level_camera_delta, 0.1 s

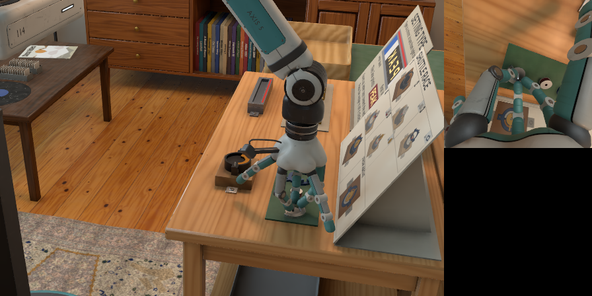R 159 632 988, 0 100 0, 72 0 70, 13, tips 0 -15 147, 113 -37 129, 8 12 147, -8 12 147, -113 -37 129. Camera 661, 1 46 89, 100 -3 0

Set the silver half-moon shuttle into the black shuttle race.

R500503500t500500500i500500500m500500500r500500500l500500500
